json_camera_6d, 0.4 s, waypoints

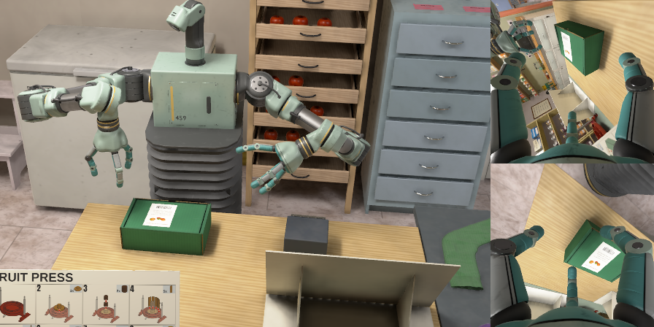R -378 27 1814, -1 85 52, 100 5 -6, 95, tips 0 -56 146, 48 28 147, -48 28 147. L 23 32 1793, -88 47 9, 38 57 73, 142, tips 0 82 147, 71 -41 146, -71 -41 147. Base. Camera 1938, 2 -86 -51
{"right": {"position": [-0.378, 0.027, 1.814], "rotation": [0.075, -0.522, 0.850, 0.997, 0.050, -0.057], "gripper": 0.095, "thumb": [0.000, -0.056, 0.146], "index": [0.048, 0.028, 0.147], "middle": [-0.048, 0.028, 0.147]}, "left": {"position": [0.023, 0.032, 1.793], "rotation": [-0.288, -0.675, 0.679, 0.379, 0.571, 0.728], "gripper": 0.142, "thumb": [0.000, 0.082, 0.147], "index": [0.071, -0.041, 0.146], "middle": [-0.071, -0.041, 0.147]}, "base": [0.000, 0.000, 0.000]}

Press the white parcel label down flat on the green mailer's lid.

{"right": {"position": [-0.387, 0.023, 1.815], "rotation": [0.074, -0.522, 0.850, 0.997, 0.053, -0.054], "gripper": 0.095, "thumb": [0.000, -0.056, 0.146], "index": [0.048, 0.028, 0.147], "middle": [-0.048, 0.028, 0.147]}, "left": {"position": [0.023, 0.033, 1.794], "rotation": [-0.282, -0.681, 0.675, 0.370, 0.572, 0.732], "gripper": 0.142, "thumb": [0.000, 0.082, 0.146], "index": [0.071, -0.041, 0.146], "middle": [-0.071, -0.041, 0.147]}, "base": [0.000, 0.000, 0.000]}
